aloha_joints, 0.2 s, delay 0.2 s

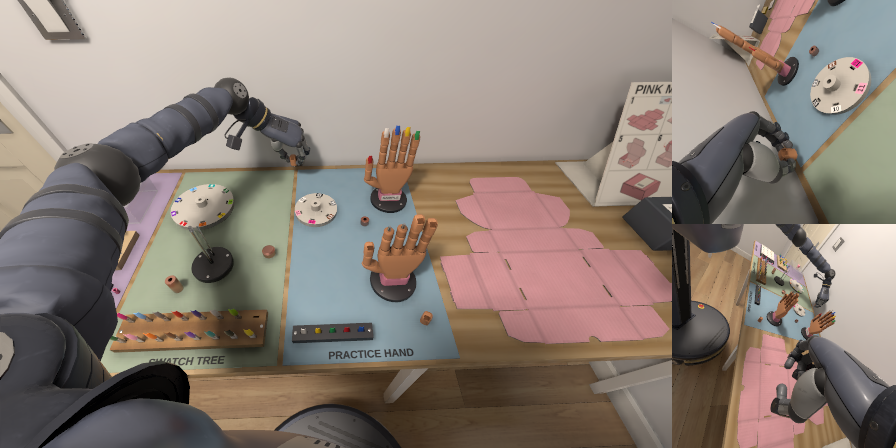R joints 117 78 -100 87 131 -95 -69, 441 -410 276, 0 0 -100, 8 100 0, 14, tips 17 26 106, 17 67 108, 6 43 74, -10 40 66, -21 39 60. L joints 75 46 -74 53 111 -62 -85, 686 343 75, 30 8 -95, -24 97 0, 13, tips 15 -33 125, 23 -62 125, 6 -60 125, -10 -41 60, -22 -40 54. Torso joints 646. Base. Head 19 50. Camera 123 25 551, 61 21 -77, 32 -95 0
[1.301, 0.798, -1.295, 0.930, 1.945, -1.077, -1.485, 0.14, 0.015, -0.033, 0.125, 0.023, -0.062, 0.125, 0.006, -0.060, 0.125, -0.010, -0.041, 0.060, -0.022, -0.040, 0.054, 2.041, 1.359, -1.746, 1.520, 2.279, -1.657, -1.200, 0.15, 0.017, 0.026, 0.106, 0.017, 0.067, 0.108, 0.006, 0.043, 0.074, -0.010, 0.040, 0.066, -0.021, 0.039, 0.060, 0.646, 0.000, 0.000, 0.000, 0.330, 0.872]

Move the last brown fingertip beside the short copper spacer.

[1.292, 0.853, -1.332, 1.280, 1.929, -1.056, -1.397, 0.00, 0.015, -0.039, 0.122, 0.023, -0.058, 0.124, 0.006, -0.057, 0.124, -0.010, -0.041, 0.059, -0.021, -0.040, 0.054, 2.043, 1.357, -1.745, 1.517, 2.279, -1.660, -1.199, 0.15, 0.016, 0.027, 0.106, 0.017, 0.067, 0.108, 0.006, 0.044, 0.073, -0.010, 0.040, 0.066, -0.021, 0.039, 0.060, 0.645, 0.000, 0.000, 0.000, 0.329, 0.873]
